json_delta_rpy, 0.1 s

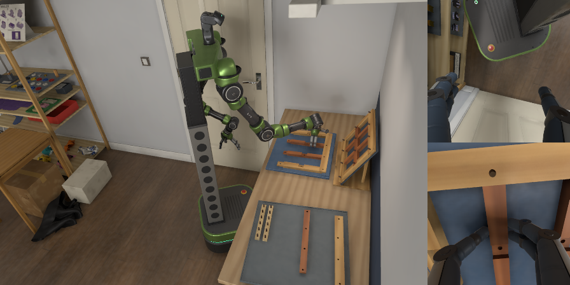R 625 -89 820, -5 0 -100, -50 -87 3, 28, tips 0 -23 145, 12 21 146, -12 21 147. L 90 216 684, 7 -3 -100, -92 39 -7, 126, tips 0 75 145, 12 -74 147, -12 -74 147. Base. Camera -122 -1704 2205, 4 80 -60, 98 -15 -13

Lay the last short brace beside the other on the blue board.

{"right": {"position": {"x": -1.6, "y": -6.3, "z": 13.2}, "rotation": {"roll": -0.1, "pitch": 0.2, "yaw": -1.5}, "grip": 0.27, "thumb": {"thumb_x": 0.0, "thumb_y": -2.0, "thumb_z": 0.1}, "index": {"index_x": 0.0, "index_y": 1.4, "index_z": 0.2}, "middle": {"middle_x": 0.0, "middle_y": 1.5, "middle_z": 0.1}}}
